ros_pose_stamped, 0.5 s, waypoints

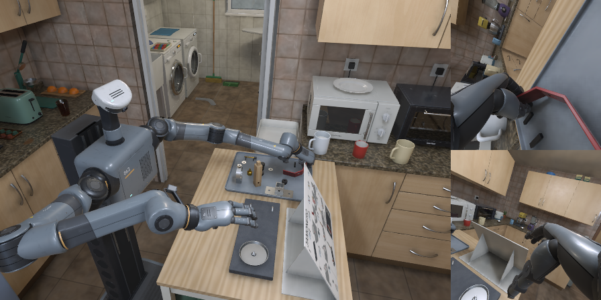R 579 -202 356, 30 49 -82, 85 25 46, 96, tips 17 -13 122, 29 106 123, 6 107 125, -18 107 121. L 734 562 31, -3 43 -90, -100 -7 1, 0, tips 16 -46 122, 24 -52 125, 6 -48 123, -13 -40 59. Base. Camera 755 -775 1005, -27 78 -56, 95 33 0
right_pose: {position: {x: 0.5790, y: -0.2016, z: 0.3565}, orientation: {x: -0.533, y: -0.791, z: -0.300, w: 0.014}}
right_gripper: {position: 0.0960}
right_thumb: {thumb_x: 0.0169, thumb_y: -0.0127, thumb_z: 0.1219}
right_index: {index_x: 0.0291, index_y: 0.1060, index_z: 0.1235}
right_middle: {middle_x: 0.0056, middle_y: 0.1070, middle_z: 0.1246}
right_ring: {ring_x: -0.0180, ring_y: 0.1069, ring_z: 0.1211}
left_pose: {position: {x: 0.7343, y: 0.5622, z: 0.0307}, orientation: {x: -0.713, y: 0.666, z: 0.162, w: 0.148}}
left_gripper: {position: 0.0000}
left_thumb: {thumb_x: 0.0163, thumb_y: -0.0460, thumb_z: 0.1221}
left_index: {index_x: 0.0239, index_y: -0.0519, index_z: 0.1245}
left_middle: {middle_x: 0.0056, middle_y: -0.0484, middle_z: 0.1233}
left_ring: {ring_x: -0.0133, ring_y: -0.0405, ring_z: 0.0589}
base: {forward: 0.0000, left: 0.0000, turn_left: 0.000}

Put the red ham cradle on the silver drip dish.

right_pose: {position: {x: 0.5791, y: -0.2014, z: 0.3564}, orientation: {x: -0.533, y: -0.791, z: -0.300, w: 0.014}}
right_thumb: {thumb_x: 0.0168, thumb_y: -0.0127, thumb_z: 0.1219}
right_index: {index_x: 0.0291, index_y: 0.1059, index_z: 0.1235}
right_ring: {ring_x: -0.0180, ring_y: 0.1068, ring_z: 0.1211}
left_pose: {position: {x: 0.7353, y: 0.5609, z: 0.0264}, orientation: {x: -0.717, y: 0.669, z: 0.142, w: 0.132}}
left_gripper: {position: 0.0020}
left_thumb: {thumb_x: 0.0166, thumb_y: -0.0367, thumb_z: 0.1232}
left_index: {index_x: 0.0246, index_y: -0.0605, index_z: 0.1253}
left_middle: {middle_x: 0.0056, middle_y: -0.0584, middle_z: 0.1242}
left_ring: {ring_x: -0.0133, ring_y: -0.0402, ring_z: 0.0634}
